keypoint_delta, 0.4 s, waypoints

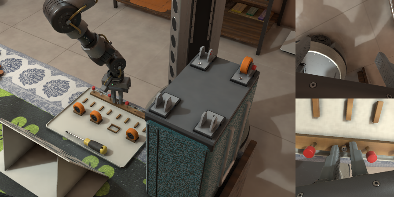R -133 1047 1111, 0 100 0, -97 -1 24, 18. L 791 886 1334, -1 100 0, 31 0 -95, 110. Base. Camera 1560, 0 68 73, 100 0 0

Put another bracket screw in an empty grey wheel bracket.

R500500500483500504517500496 L500500500 B500500500
